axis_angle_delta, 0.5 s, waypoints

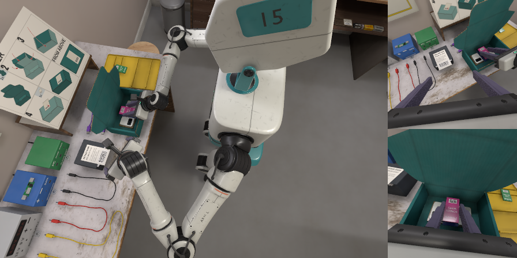R 557 27 866, 75 2 -67, 3 -100 0, 44. L 470 273 1009, 53 -17 -83, -31 -95 0, 128. Base. Camera 155 373 1792, 5 -32 -94, -98 -20 2

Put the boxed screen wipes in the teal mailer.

right position: -0.1 0.0 -1.1; rotation: 0.30 0.78 0.55 0.3; gripper: 5.6
left position: 0.0 0.0 0.0; rotation: -0.54 -0.18 -0.82 0.2
base: 0.0 0.0 0.0
